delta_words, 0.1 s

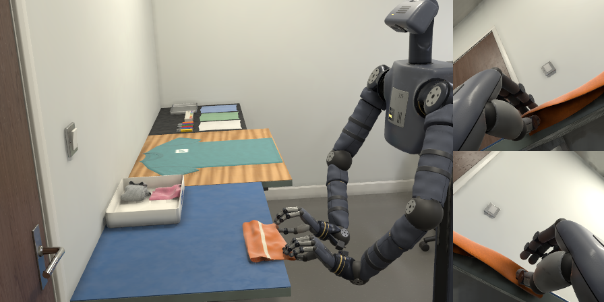R 140 733 1714, -98 17 -12, -17 -99 -2, 14, tips 15 31 125, 21 60 125, 4 61 125, -13 58 122, -28 65 110. L 145 740 1525, -98 17 4, 17 98 0, 4, tips 15 -36 125, 21 -55 126, 4 -54 126, -12 -58 121, -28 -57 109. Base. Camera 748, -1 26 97, 100 6 0

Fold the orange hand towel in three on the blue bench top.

R right 1 down 2 close 9t500506500i500495500m500495500r500494500l501494500 L right 1 up 1 close 4t500495500i500506500m500505500r500505500l500505500 B500500500
